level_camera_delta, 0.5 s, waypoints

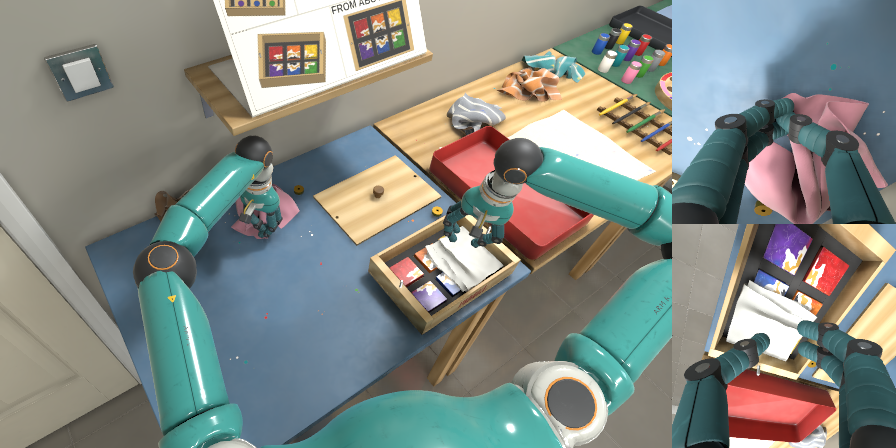R 286 712 546, -7 99 11, -90 -11 42, 27, tips 0 -23 145, 12 21 147, -12 21 146. L -142 847 658, 0 100 -3, -93 1 36, 0, tips 0 1 143, 12 1 145, -12 1 144. Base. Camera 862, 3 78 63, 100 -3 0

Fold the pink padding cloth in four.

R500500501t500500500i500500500m500500500 L502493497500500499500t500481488i500515491m500514492 B500500500
